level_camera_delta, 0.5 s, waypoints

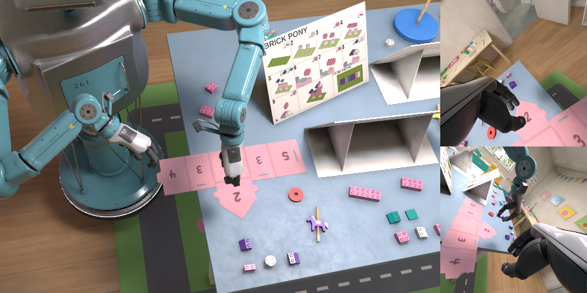R -159 1139 643, 15 99 -7, 91 -17 -38, 25, tips 15 27 124, 21 66 126, 4 67 125. L 68 1196 639, -7 97 24, -28 -25 93, 25, tips 15 -27 124, 21 -66 126, 4 -66 125. Base. Camera 1363, 4 86 52, 100 -4 0

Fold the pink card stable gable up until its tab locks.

R590560550498467489496t500503499i500499500m500498500 L500550490500500500496t500497499i500501500m500502500 B500500500
